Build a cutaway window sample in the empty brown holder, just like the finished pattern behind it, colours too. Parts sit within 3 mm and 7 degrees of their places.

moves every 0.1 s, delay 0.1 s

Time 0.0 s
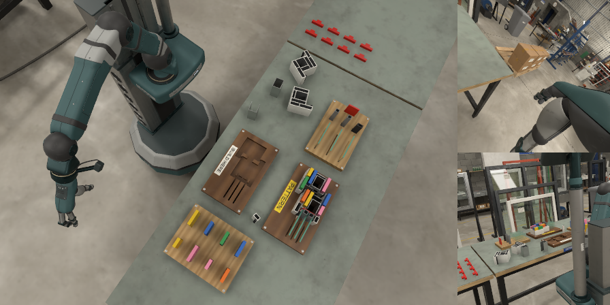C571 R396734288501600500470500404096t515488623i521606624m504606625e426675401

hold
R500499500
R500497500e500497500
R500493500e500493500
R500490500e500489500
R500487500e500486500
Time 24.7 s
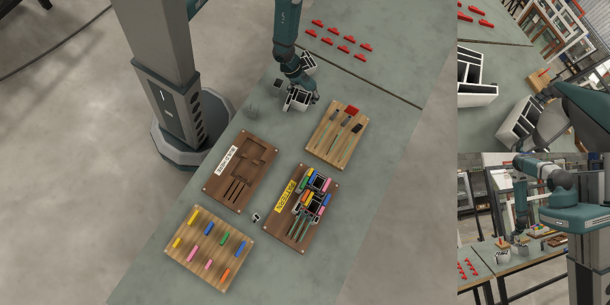C571 R579764404496600492592500462084t515496624i521595625m504595625e535625425

Rt500506501
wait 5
R500500500501501499500
R500500500505507498500
R499500499508513496500
R499500499506510497500
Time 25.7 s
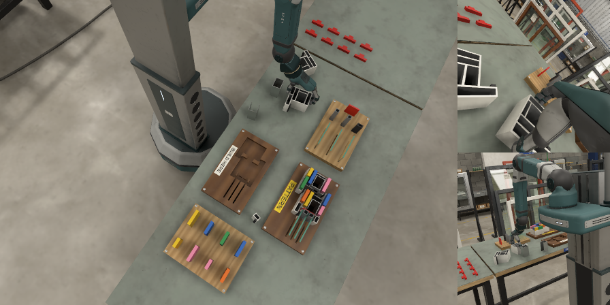C571 R579764404498600496589500455083t515497624i521594626m504596625e535625425

hold
hold
Rt500508501i500494500m500497500
R500499500t501519501i499488500m500494500
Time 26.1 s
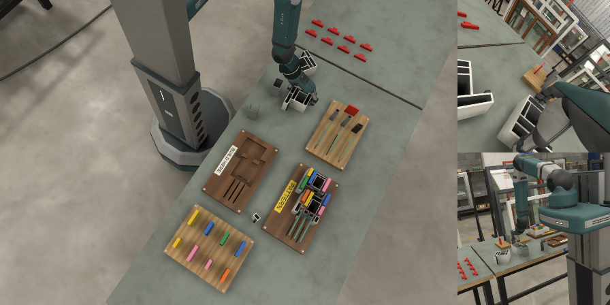C571 R579764404500600500586500450083t515497624i521594626m504596625e535625425

R500493500t502531499i499480500m500489500
R500485500t502537498i499477500m500488500
R500478501i499476500m500487500
R500471500i499475500
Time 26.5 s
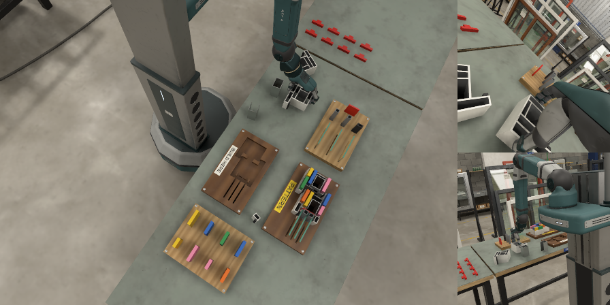C571 R579760404500600500586500450080t515499625i521594625m504595625e534623425

R500465500
R497463499
R485470496498501499500
R473480492497502499500
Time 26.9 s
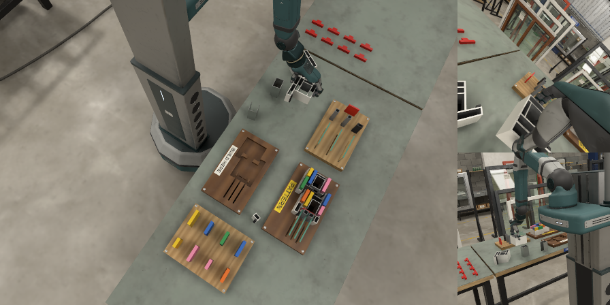C571 R578745403500600499586499450080t515499625i521594625m504595625e529610428

R465492490497503499500
R464500490496503499500
R476501493497502499500
hold
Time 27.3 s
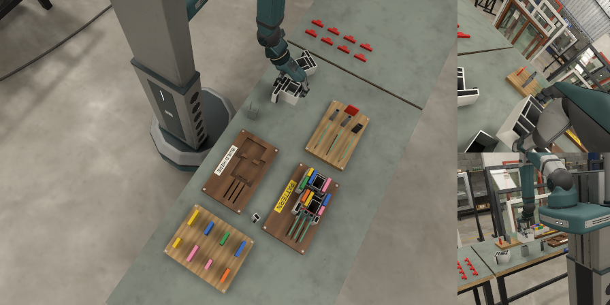C571 R563742400502600494584495446080t515499625i521594625m504594625e522604425

hold
R500500499
hold
hold
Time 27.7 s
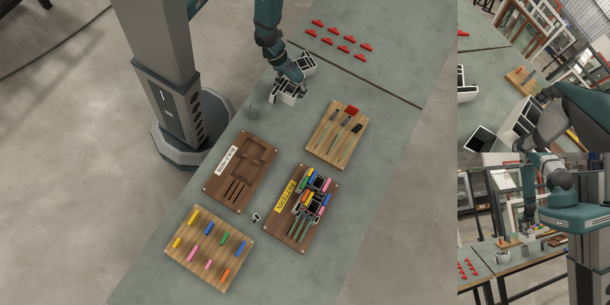C571 R562742399502600494584495446080t515499625i521594625m504594625e522604425

hold
R499500499
hold
Rt500535497i500475499
hold
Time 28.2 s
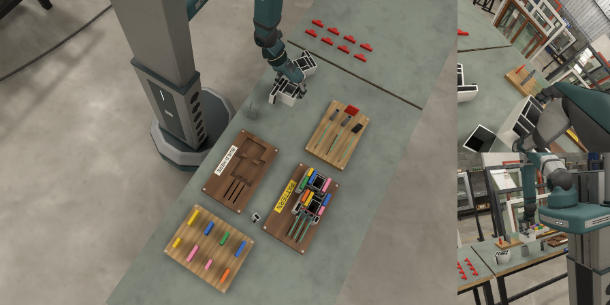C571 R562742399502600493584495446080t515499625i521594625m504594625e522604424

hold
B497500500
B487500501
B472500502
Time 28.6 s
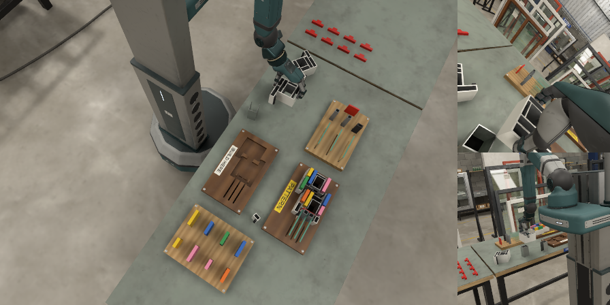C571 R562742398502600493584495446080t514499624i521593625m504594625e521604424

B459500502
B450500502
B444500503
B441500503
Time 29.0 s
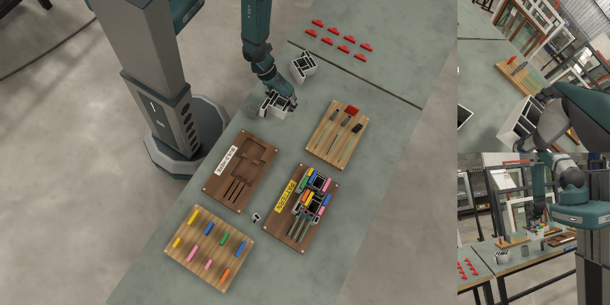C571 R552742383502600493584495446080t514499624i521593625m504594625e513604411

Rt502536498 B443500503
B449500503
B458500502
B470500501
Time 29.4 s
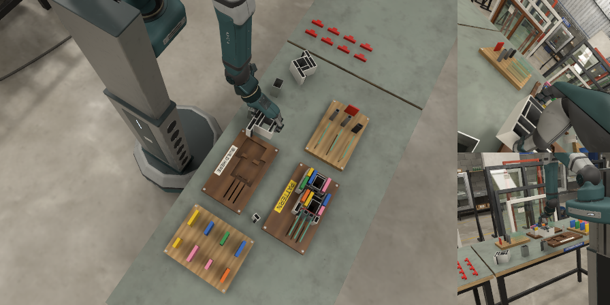C571 R539742363502600494585495447080t514499624i521593625m504594625e500604390

B484500501
hold
hold
hold
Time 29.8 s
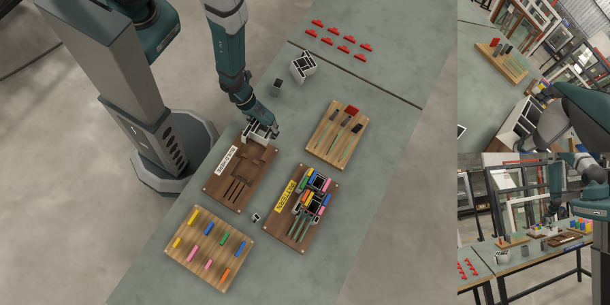C571 R536742359502600494585495447080t514499624i521593625m504594625e495604384

Rt503536498
hold
hold
R499500499
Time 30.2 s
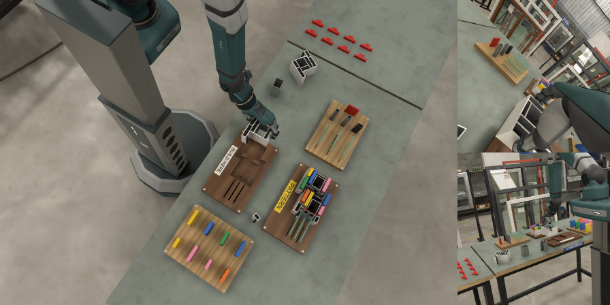C571 R536742359502600494585495447080t515499624i521593625m504594625e495604384

R494500488498501501500
R490501478497502502500
R490503479
R492506485498501501500
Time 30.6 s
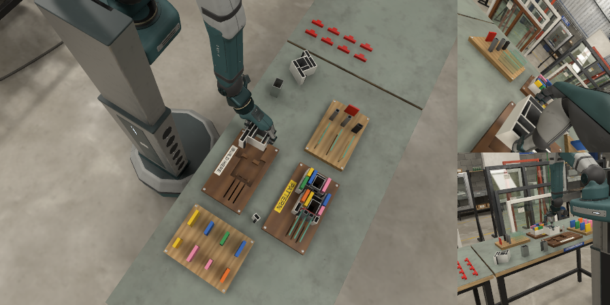C571 R533743353501600491584495446080t515499624i521593625m504594625e494605381

R496513492
R498520496
R499524499
R500524500500500500500
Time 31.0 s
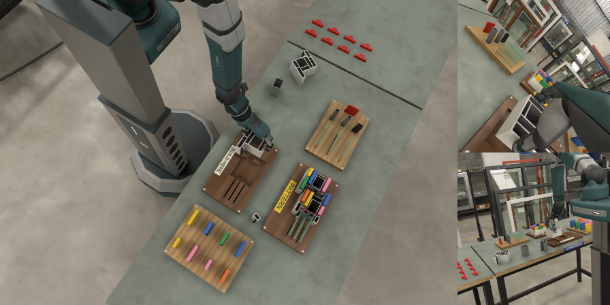C571 R532750350500599490584495445080t515499624i521593625m504594625e495610377

R500520500
R500515500
R499508500
R499503500
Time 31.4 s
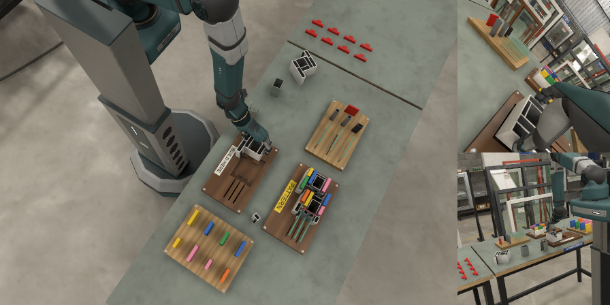C571 R532758350500599490584495445080t515499624i521593625m504594625e498619374

R499501502
R499500504
R499500504
R499500503
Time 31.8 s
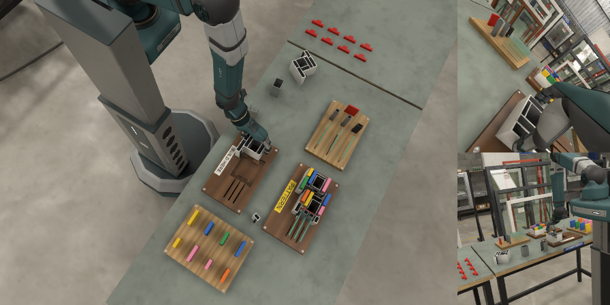C571 R532758351500599490584495446080t515499624i521593625m504594625e499620374

R500502501501500502500
R501504499503500503500
R501505499503500503500
R500505499502500502500
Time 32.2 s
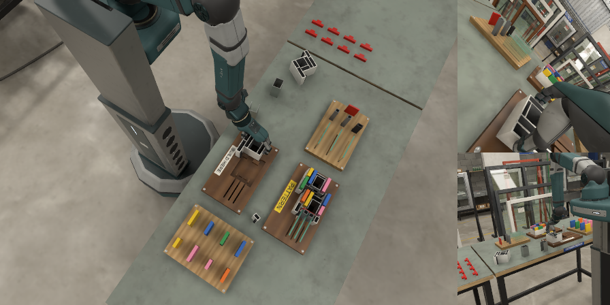C571 R532759351497600492584498445080t514499624i521593625m504594626e499620374

hold
hold
hold
R500501499
R500503498500500501500
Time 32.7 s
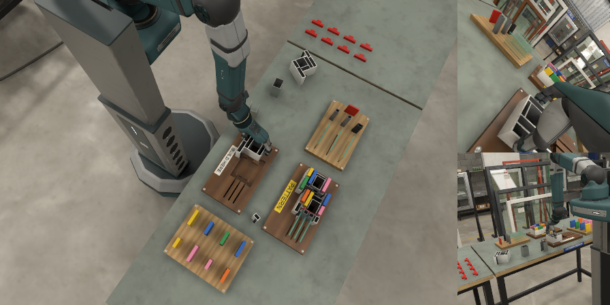C571 R532760351496600493584499445080t514499624i521593625m504594626e499620374

R500504497
R500504498
R500502499
hold
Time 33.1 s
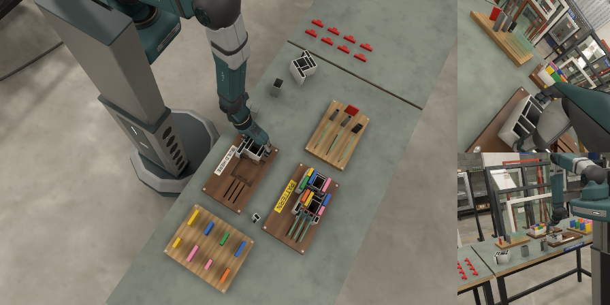C571 R532762350495600493584500446080t515499624i521593625m504594626e499622373

hold
R500501499t501519501i499488501m500494500
Rt500501500i500500501m500500501
Rt500498500i500502500m500502500
Rt500496500i500504500m500504500
Rt500495500i500506499m500506499
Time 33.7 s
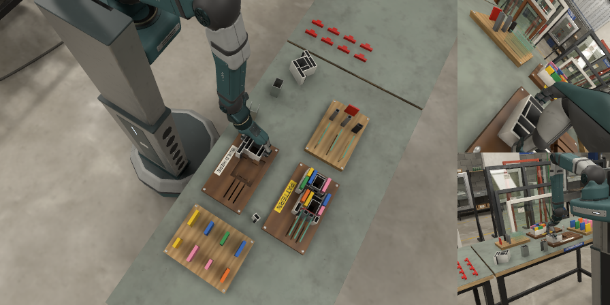C571 R532762350496600493584500446085t515495624i521595626m504596626e499622373

hold
Rt500499500i500503500m500502500
Rt500501500
R500497500
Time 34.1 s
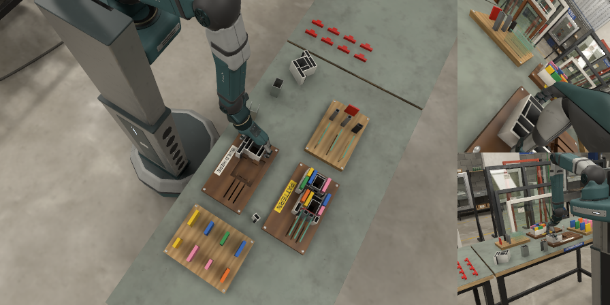C571 R532762350495600493584500445094t515492624i521601625m504601625e499622373

R500490500
R500483501
R500477501
R501475505503503499500
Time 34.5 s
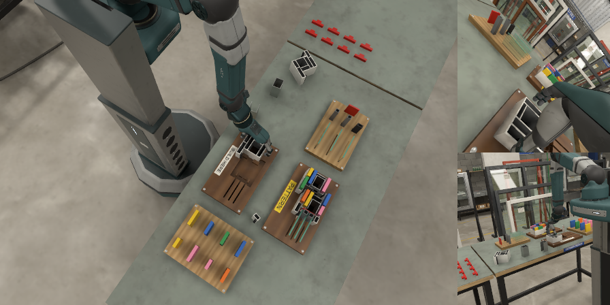C571 R532757350495600493584500446093t515493624i521601625m504600626e498618374

R505475513508508498500
R508480523513512497500
R511488532517517496500
R513494536519520496500
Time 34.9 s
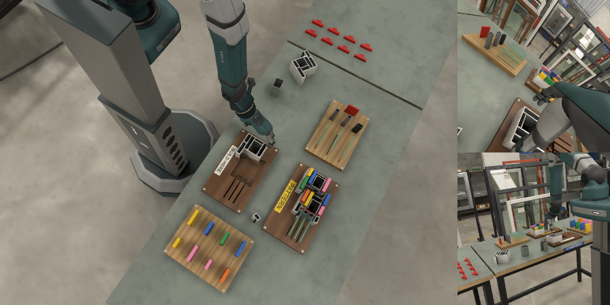C571 R536747360501599511573507432093t515493624i521601625m504600626e496607382

R513497538520521497500
R514497540519522499500
R514497541519522500500
R514496542518523500500
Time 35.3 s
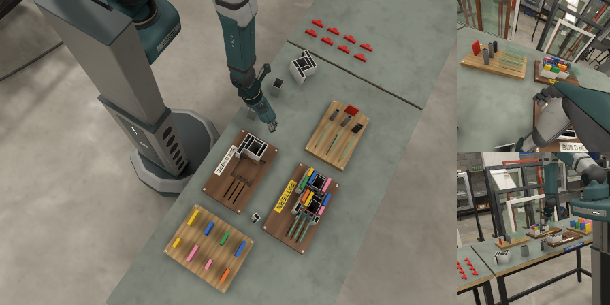C571 R541746375510593535551525418093t515493624i521601625m504600626e499605388

R515496543517523501500
R515496545516524503500
R515496546516524505500
R515497546514524506500
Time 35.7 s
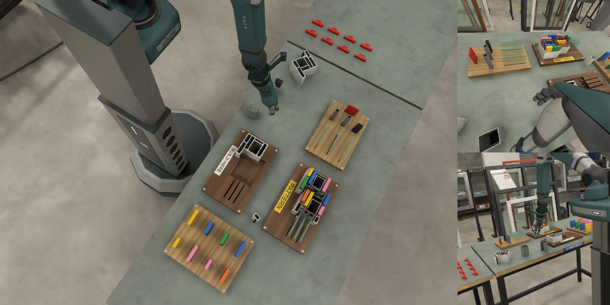C571 R548744394524583551519548414093t515493624i521601625m504600626e503603399

R515496546512524506500
R514496547511524507500
R515495547509525508500
R515495547507525508500
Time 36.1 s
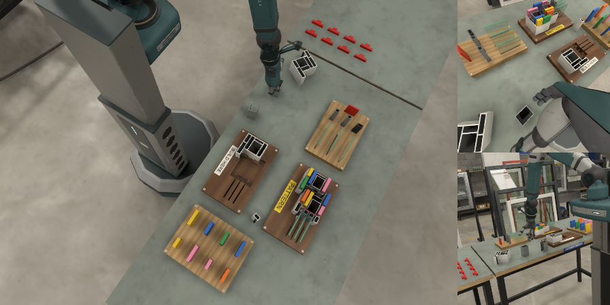C571 R555742414536576554483562424093t515493624i521601625m504600626e506602412

R515495548505524508500
R515495548504525509500
R515495548502525509500
R511496537500519507500
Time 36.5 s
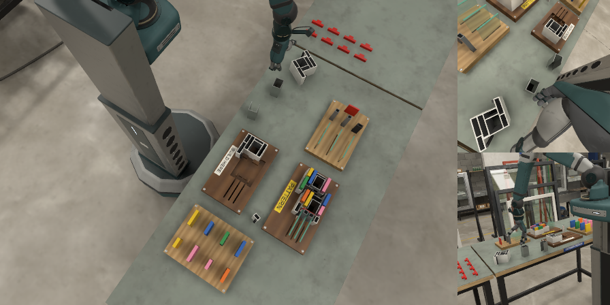C571 R562740435545578544449563442093t515493624i521601625m504600626e507603426

R505498517500509504500
hold
hold
hold
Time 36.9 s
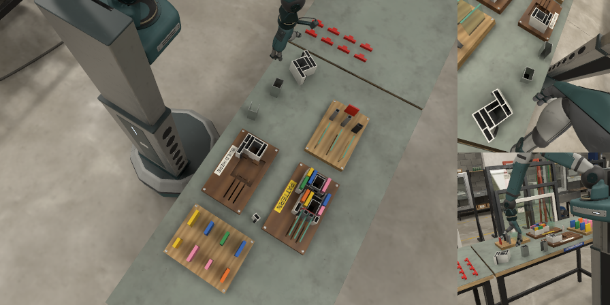C571 R564739441546580539438560449093t515493624i521601625m504600626e508605433

B504500500
B516500500
B531500500
B544500500
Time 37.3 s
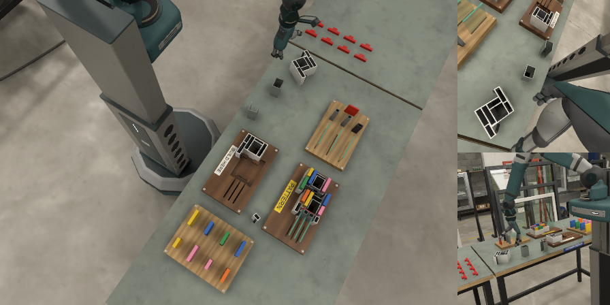C571 R566739445546580539439560449093t515493624i521601625m504600626e510605435

B551500500
B551500500
B545500499
B534500499
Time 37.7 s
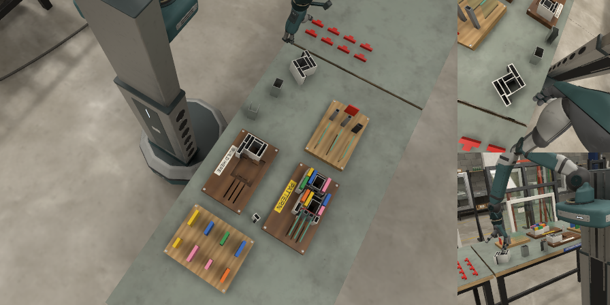C571 R578739464546580539439560449093t515493624i521601625m504600626e521605453

B518500500
hold
hold
hold
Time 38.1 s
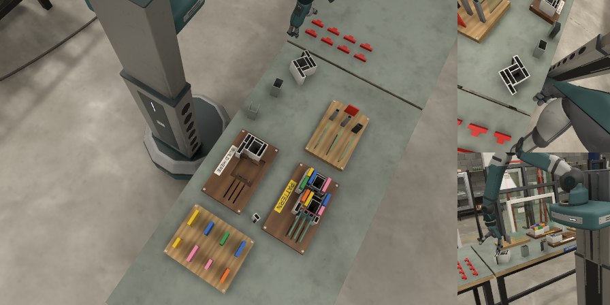C571 R582739469546580539439560449093t515493624i521601625m504600626e526605461

hold
hold
hold
hold
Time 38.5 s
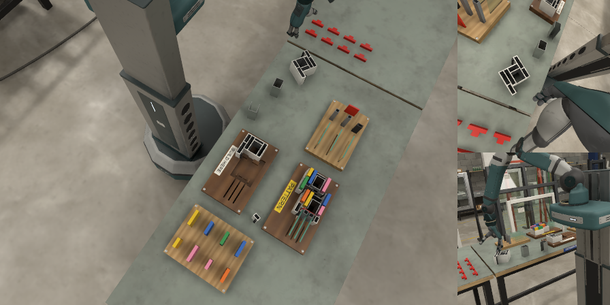C571 R582739469546580539439560449093t515493624i521601625m504600626e526605460

Rt505504501i501503499m500501500
Rt530522502i504517493m500512499
Rt552552489i508530484m501531493
Rt549578469i511536474m501543483
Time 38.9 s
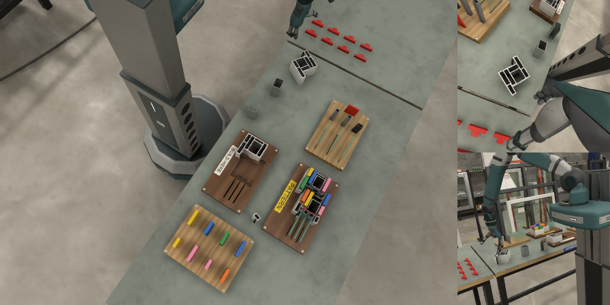C571 R582739469546580539439560449091t534504626i524611622m504608625e525605460

Rt524574462m502542473
Rt506544472i505516483
Rt495521486m501512488
Rt495508496i501504495m500504496
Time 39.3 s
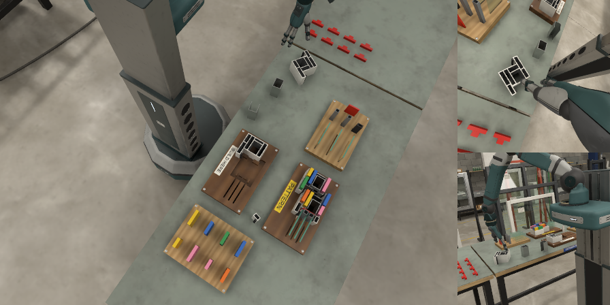C571 R582739469546580539439560449052t573583588i534645595m506656598e525605460

Rt496504498
R510504496
R525511488
R531515485
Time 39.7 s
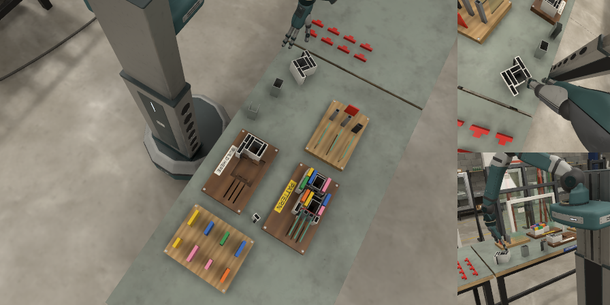C571 R585740468546580539439560449049t569588586i534646593m506657597e526607460

R529514486
R521513490
R511514494
R505515498
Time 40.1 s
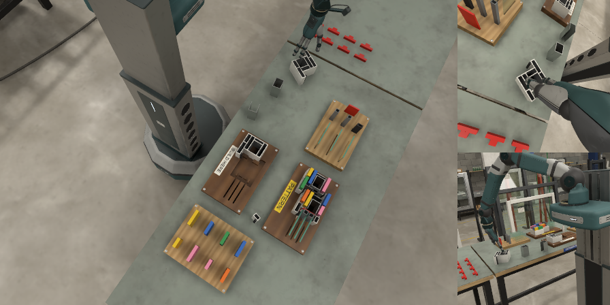C571 R596747462546580539439560449049t569587586i534646593m506657597e532617457

R502514499
R500512500
R500510500
R500507500
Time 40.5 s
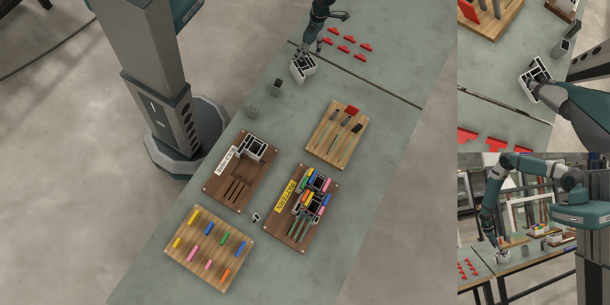C571 R597753462546580539439560449049t569587586i534646593m506657597e535622456

R500503500
hold
hold
R492500506500488500500
R485500512500475500500
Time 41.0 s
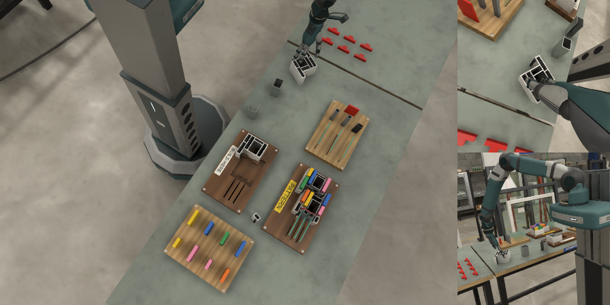C571 R597754462546580539439560449049t569587586i534646593m506657597e535624456

R482499513500471500500
R480500510500471500500
R479500506500471500500
R477499502500470500500
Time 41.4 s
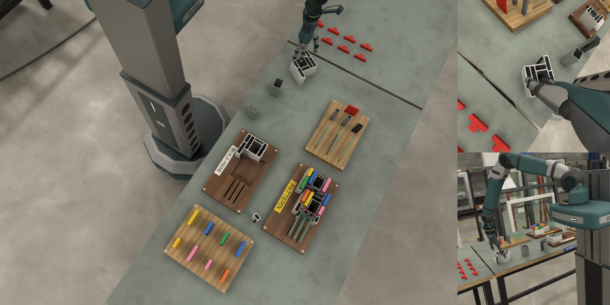C571 R588754468527580554464560429049t569587586i534646593m505657598e534620458

R476500497500470500500
R475500493500471500500
R476500490500471500500
R477500488500471500500m501501499
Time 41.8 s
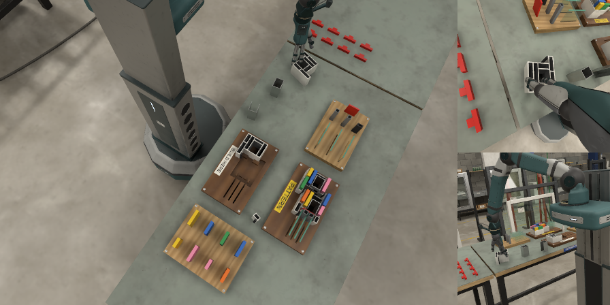C571 R577754467501580560499560420049t569587586i535646592m505657598e532616456

R478500485500471500500i499499501m502501499
R479500483500470501500
R482499480500470501500
R485499478500471500500i499500501m502501498
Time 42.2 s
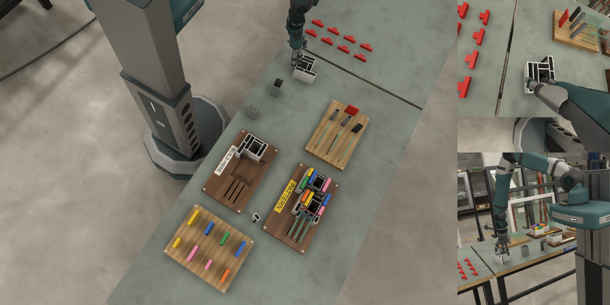C571 R566754461475580555534560428049t569587586i535646593m505657598e531614451

R487500477500471500500i499500501
R489500476500470500500
R493500475500470500500
R495500474500471500500
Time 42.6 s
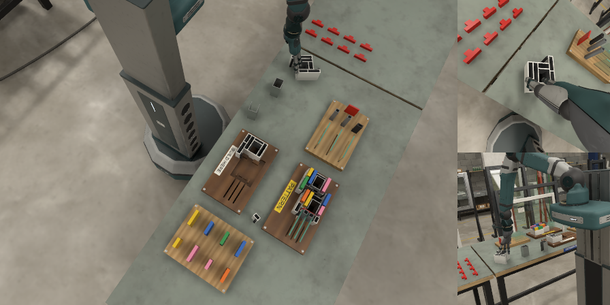C571 R559754450454580538562560450049t569587586i535647592m506656598e530613445

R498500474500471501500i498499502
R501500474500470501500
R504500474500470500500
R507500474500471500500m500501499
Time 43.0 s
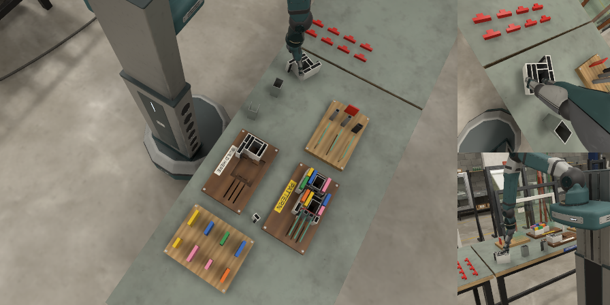C571 R558754438441580514578560482049t569587586i534646593m506657597e530614438

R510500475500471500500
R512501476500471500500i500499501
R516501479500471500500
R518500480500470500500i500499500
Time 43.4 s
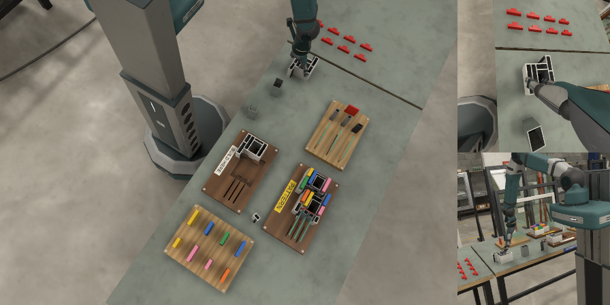C571 R563754424442580484577560521049t569587586i534646594m505657597e531618433

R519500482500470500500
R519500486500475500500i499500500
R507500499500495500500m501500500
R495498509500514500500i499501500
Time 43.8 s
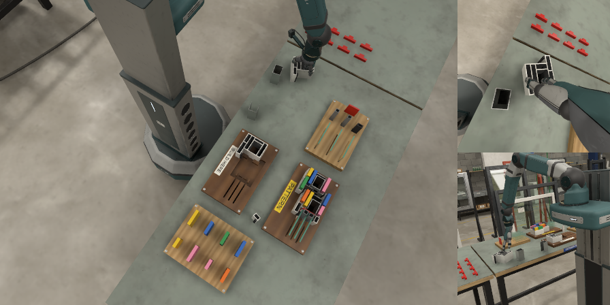C571 R570754417452580464564560548049t569587586i534645594m506658597e532621431

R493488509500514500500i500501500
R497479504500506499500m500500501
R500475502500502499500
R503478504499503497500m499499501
